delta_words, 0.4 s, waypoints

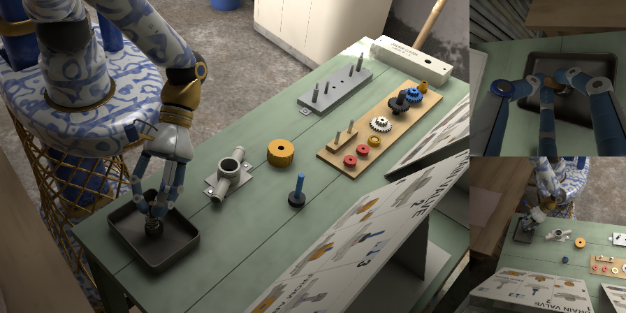R -119 645 504, -19 64 -75, -35 67 66, 9, tips 0 -9 146, 16 8 147, -9 4 147. Camera 717, 2 71 70, 100 -3 0

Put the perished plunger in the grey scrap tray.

R right 0 open 8t500494500i504502500m495503500
